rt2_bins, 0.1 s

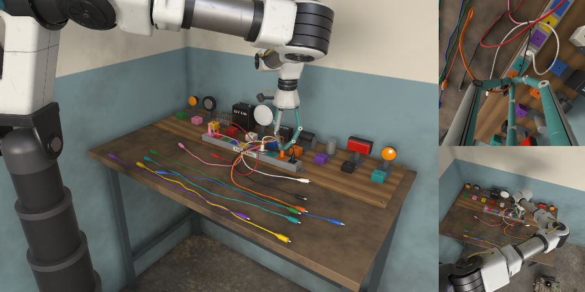R 446 -576 83, -1 0 -100, 88 -47 -1, 1, tips 0 -6 200, 6 3 200, -7 5 200. Base. Camera -589 -516 608, 88 13 -46, 14 -99 -1

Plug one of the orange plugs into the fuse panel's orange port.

0 128 128 126 128 128 128 255 128 128 128 128 128 128 127 128 129 128 128 128
